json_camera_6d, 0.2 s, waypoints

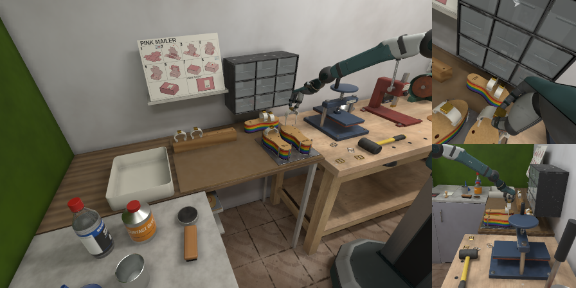R 424 -200 1133, -25 87 43, -29 -49 82, 9, tips 16 30 125, 15 63 125, 7 45 64. Base. Camera 1581, -6 -84 -54
{"arm": {"position": [0.424, -0.200, 1.133], "rotation": [-0.925, -0.077, -0.372, -0.289, -0.493, 0.821], "gripper": 0.009, "thumb": [0.016, 0.030, 0.125], "index": [0.015, 0.063, 0.125], "middle": [0.007, 0.045, 0.064]}, "base": [0.000, 0.000, 0.000]}

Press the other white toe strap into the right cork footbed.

{"arm": {"position": [0.423, -0.194, 1.131], "rotation": [-0.924, -0.064, -0.377, -0.301, -0.487, 0.820], "gripper": 0.000, "thumb": [0.016, 0.037, 0.123], "index": [0.016, 0.058, 0.124], "middle": [0.006, 0.045, 0.064]}, "base": [0.000, 0.000, 0.000]}
